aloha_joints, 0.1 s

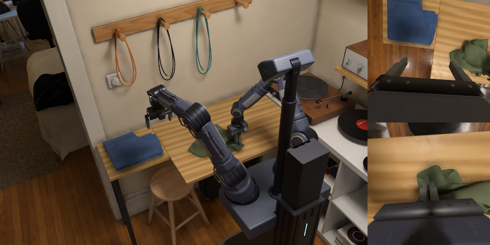R joints -18 44 3 108 -34 40 48, 419 -69 824, 0 0 -100, 0 100 0, 5. L joints 1 12 -8 84 -16 64 -7, 506 351 1083, 30 0 -96, 0 -100 0, 110. Torso joints 483. Base. Camera -845 779 2173, 73 -30 -62, -45 -89 -9
[0.019, 0.210, -0.138, 1.463, -0.280, 1.122, -0.128, 1.00, -0.307, 0.765, 0.052, 1.891, -0.592, 0.697, 0.842, 0.05, 0.483, 0.000, 0.000, 0.000]

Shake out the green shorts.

[0.016, 0.212, -0.146, 1.470, -0.278, 1.113, -0.130, 1.00, -0.292, 0.774, 0.068, 1.891, -0.615, 0.695, 0.860, 0.01, 0.497, 0.000, 0.000, 0.000]
